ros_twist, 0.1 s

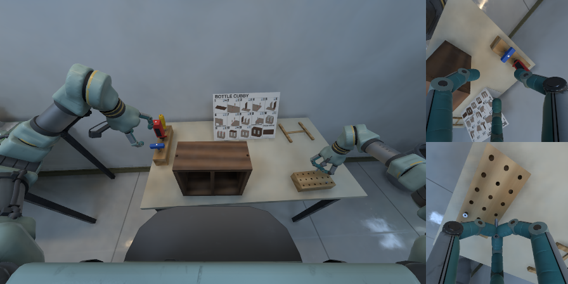R 478 -536 101, 0 0 -100, 99 10 0, 2, tips 0 -9 131, 7 4 131, -8 5 131. L 483 277 344, 32 1 -95, 28 96 10, 64, tips 0 40 146, 34 -20 146, -35 -20 147. Base. Head 0 49. Camera 104 -1 729, 66 0 -75, 0 -100 0

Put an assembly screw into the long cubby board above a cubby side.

right_twist: {linear: {x: 0.000, y: 0.037, z: 0.153}, angular: {x: -0.01, y: -0.01, z: 0.10}}
right_gripper: {position: 0.016}
right_thumb: {thumb_x: 0.000, thumb_y: 0.000, thumb_z: 0.000}
right_index: {index_x: 0.000, index_y: 0.000, index_z: 0.000}
right_middle: {middle_x: 0.000, middle_y: 0.000, middle_z: 0.000}
left_twist: {linear: {x: 0.000, y: 0.000, z: 0.000}, angular: {x: 0.00, y: 0.00, z: 0.00}}
left_gripper: {position: 0.065}
left_thumb: {thumb_x: 0.000, thumb_y: 0.000, thumb_z: 0.000}
left_index: {index_x: 0.000, index_y: 0.000, index_z: 0.000}
left_middle: {middle_x: 0.000, middle_y: 0.000, middle_z: 0.000}
cmd_vel: {linear: {x: 0.000, y: 0.000}, angular: {z: 0.00}}
head: {pan: 0.00, tilt: 0.00}
